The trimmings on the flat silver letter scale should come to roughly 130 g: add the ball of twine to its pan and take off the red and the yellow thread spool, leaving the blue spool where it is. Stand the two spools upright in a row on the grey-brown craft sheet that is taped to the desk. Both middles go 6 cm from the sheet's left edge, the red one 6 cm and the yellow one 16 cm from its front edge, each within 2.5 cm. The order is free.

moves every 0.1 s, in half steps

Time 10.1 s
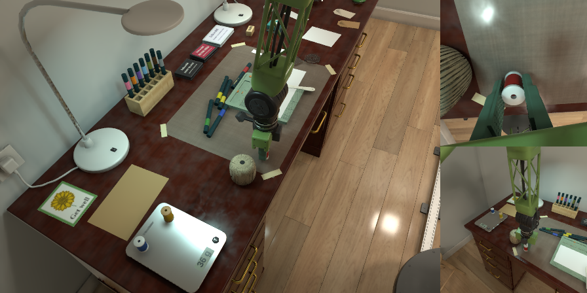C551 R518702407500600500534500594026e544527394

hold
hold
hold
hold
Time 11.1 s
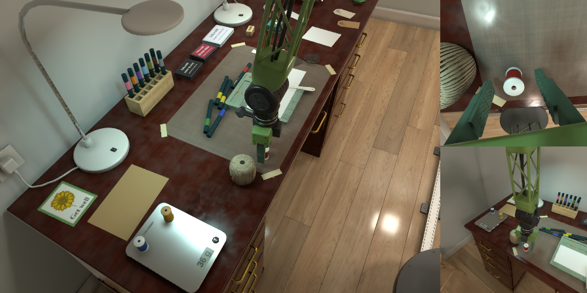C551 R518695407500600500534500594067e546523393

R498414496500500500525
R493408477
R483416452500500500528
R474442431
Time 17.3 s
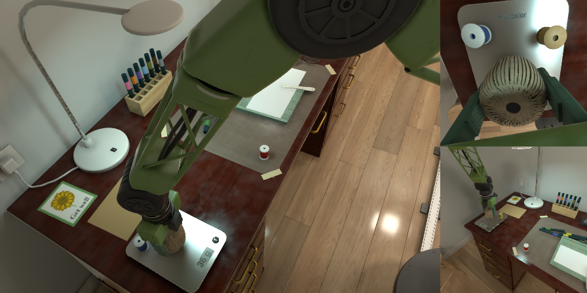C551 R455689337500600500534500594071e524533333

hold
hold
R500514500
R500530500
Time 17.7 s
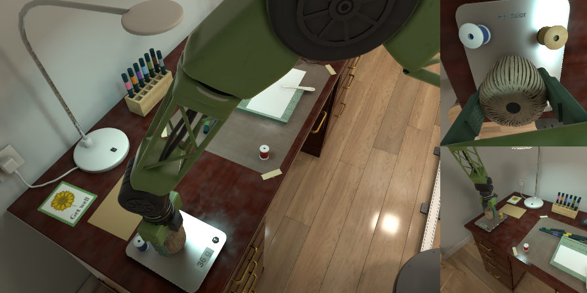C551 R455691337500600500534500594071e524533333

R498532500
R500520500
R500508500
R500504500
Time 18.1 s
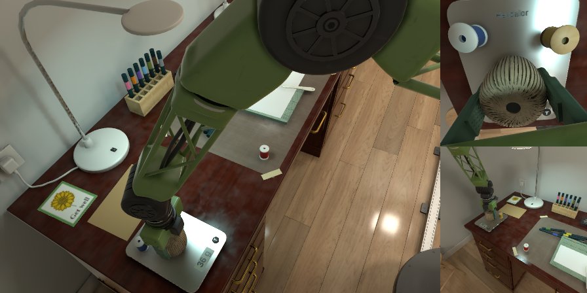C551 R455695337500600500534500594071e522537333

hold
hold
R500500500500500500533
hold
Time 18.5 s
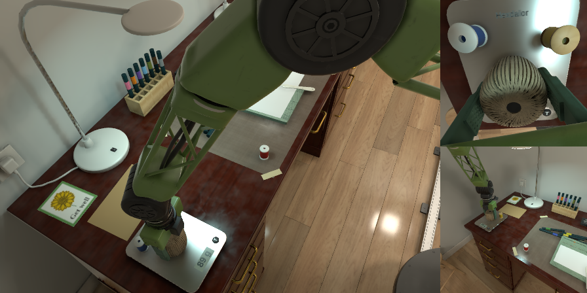C551 R455695337500600500534500594074e522537333

hold
hold
hold
hold
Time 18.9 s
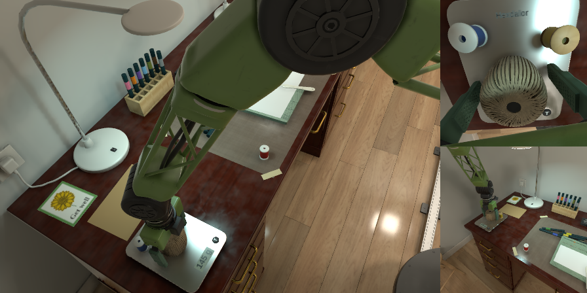C551 R455695337500600500534500594104e522537333

hold
hold
R500482500
R502460500500502500500
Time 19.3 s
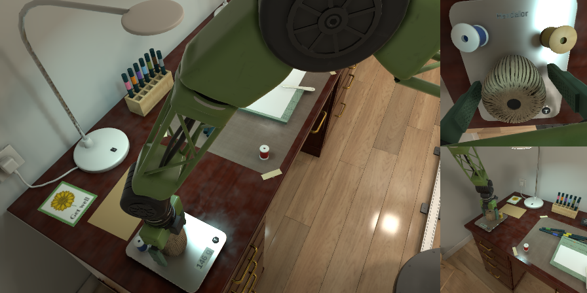C551 R455692337500600500534500594104e522536333

R502430500500508502500
R502416504500516500485
R506424533500524500500
R513448560500530500460
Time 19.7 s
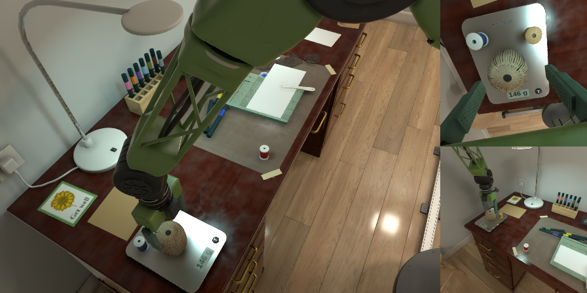C551 R456676342499600500547500588090e528524335

R515474562500526500500
R511492546500520500500
R503498523
R501498508
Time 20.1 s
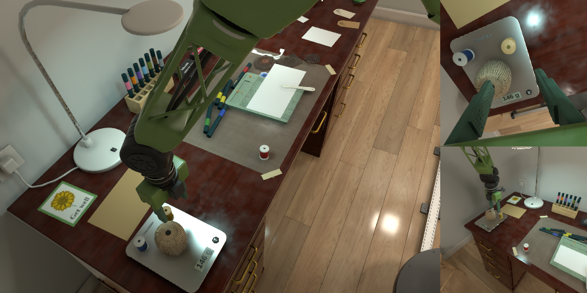C551 R458674350499600500557501582064e531521342

hold
hold
R487502509
R474506517
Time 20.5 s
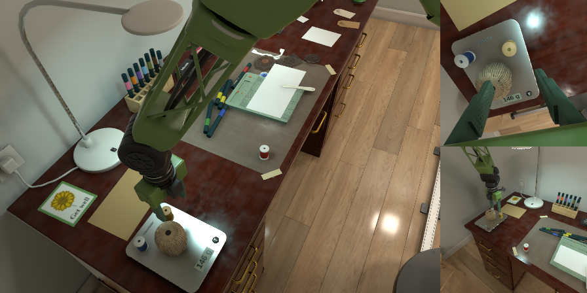C551 R456674351499600500557500582064e531522342

R465524526500500498500
R461542528
R472566519
R489580507
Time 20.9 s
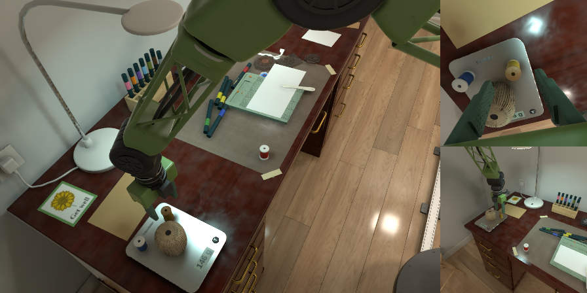C551 R450683356501600500557500582064e525532346

R500572500
R500556500
R500538500
R500528500
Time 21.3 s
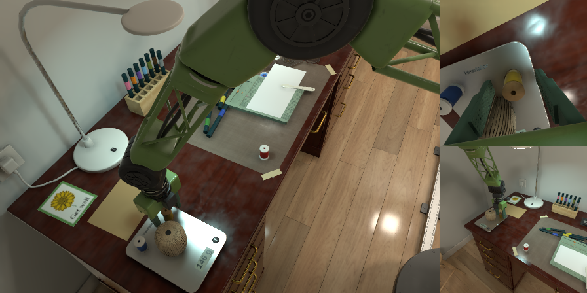C551 R450696356500600500557500582064e521542346

R500514500
hold
hold
R500500500500500500460
R500500500500500500460
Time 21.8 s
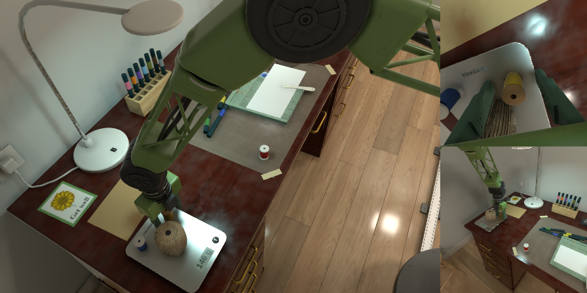C551 R450697356500600500557500582061e520543346

R500500500500500500460
R500500500500500500460
R500500500500500500460
R500500500500500500472
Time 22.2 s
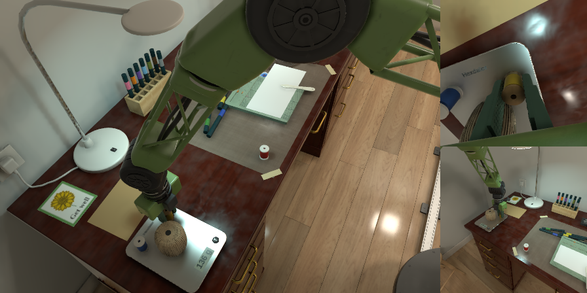C551 R450697356500600500557500582027e520543346

hold
hold
hold
hold
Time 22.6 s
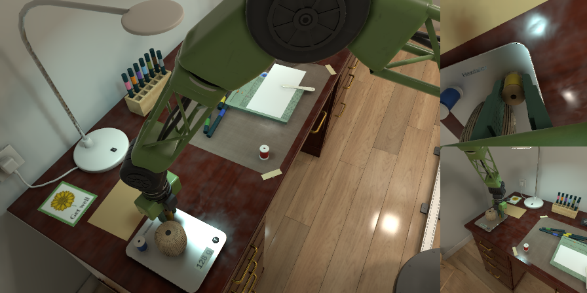C551 R450698356500600500557500582026e520543346

R500484500
R504464502
R519444512
R535438526
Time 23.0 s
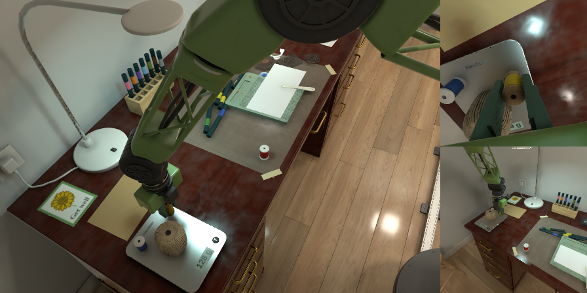C551 R451691357500600500557500582026e523537347

R560452541
R574472553
R582492558
R584500560
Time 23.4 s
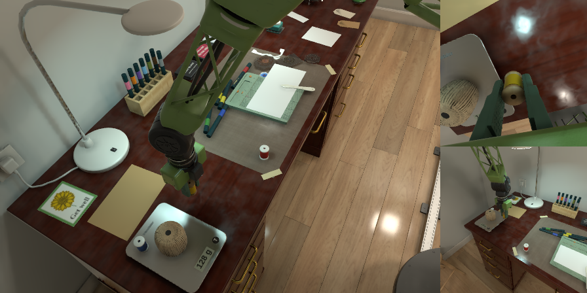C551 R469684369500600500557500582026e531525355

R579504565
R572504571
R564506578
R557506583
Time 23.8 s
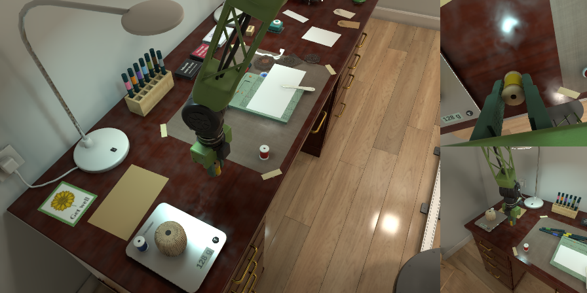C551 R484685385500600500557500582026e537520367

R548506590
R537506595
R531508598
R527512598
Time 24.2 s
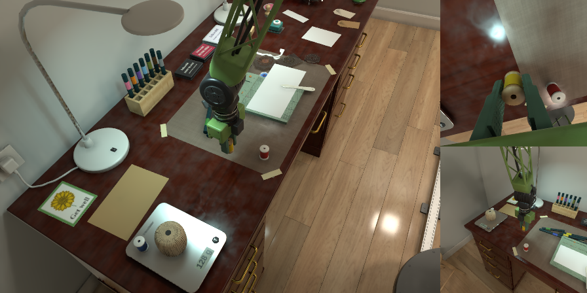C551 R493687406500600500557500582026e542521382

R522522589
R518534575
R511542548
R505536523
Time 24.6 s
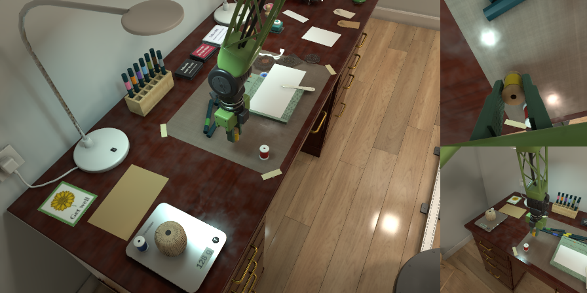C551 R496694420500600500557500582026e544527395

R501520506
hold
hold
hold
R500516500
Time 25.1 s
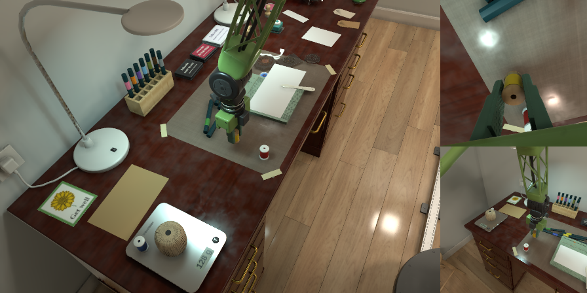C551 R496696420500600500557500582026e543529396

R500532500
R500532500
R500520500
R500510500
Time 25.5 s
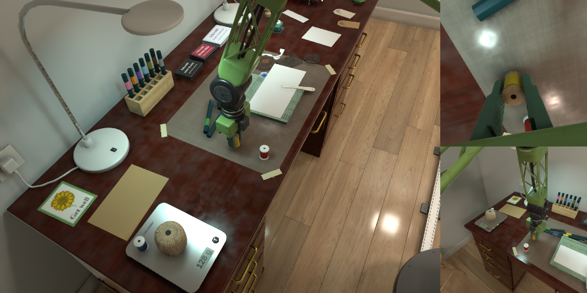C551 R496701420500600500557500582026e541534397

hold
hold
hold
R500500500500500500537
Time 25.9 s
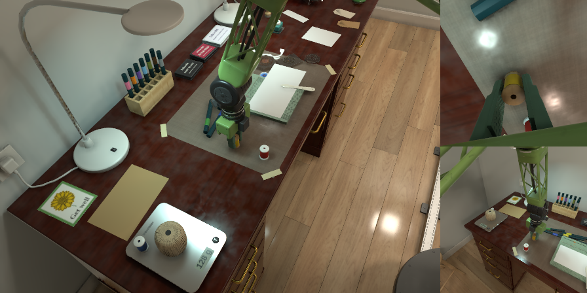C551 R496702420500600500557500582026e541534397

hold
R500500500
hold
hold
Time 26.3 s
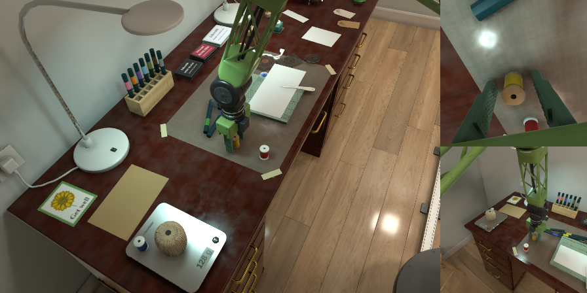C551 R496702420500600500557500582061e541534397

hold
hold
hold
R500482500500500500508
R500462500500500500524
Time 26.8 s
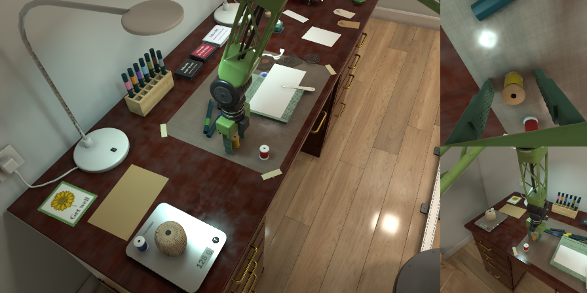C551 R496701420500600500557500582066e541533396

R502436498
R507420495500500500527
R524412485
R541416473
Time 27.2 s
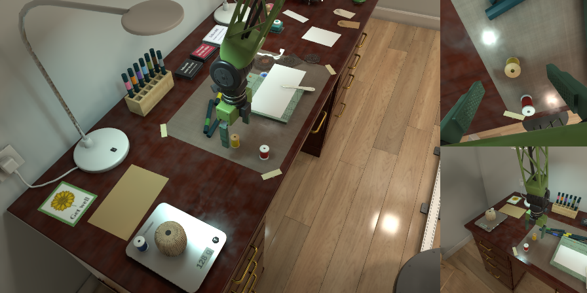C551 R499684418500600500557500582104e548519393

R555434462
R559452459
R550470466
R535482476
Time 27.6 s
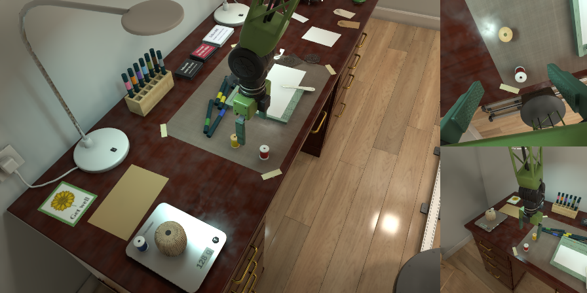C551 R509674411500600500557500582104e555506387

R520492486
hold
R500500500
hold
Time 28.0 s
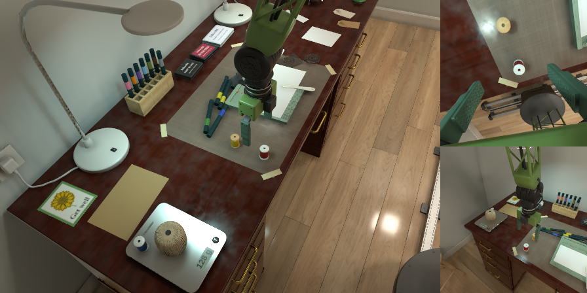C551 R513672409500600500557500582104e556504386

hold
hold
hold
hold
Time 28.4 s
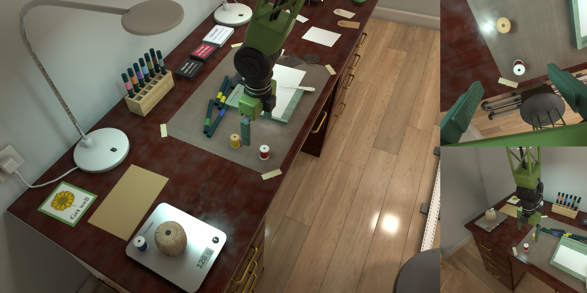C551 R512672409500600500557500582104e556504386

hold
hold
hold
hold
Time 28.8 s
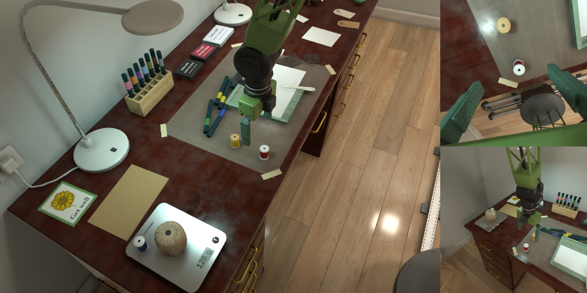C551 R512672409500600500557500582104e556504386

done
